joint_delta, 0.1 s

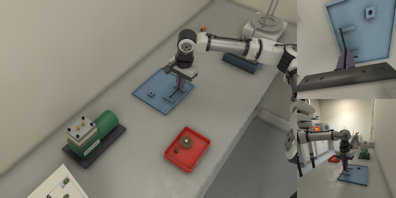R joints 75 86 -90 101 87 -91 -59, 704 -206 49, -1 1 -100, 100 -9 -1, 5. Torso joints 611. Base. Camera 379 533 866, 36 -55 -75, -82 -57 3

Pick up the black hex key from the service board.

R497541544497549464530495 B500500500
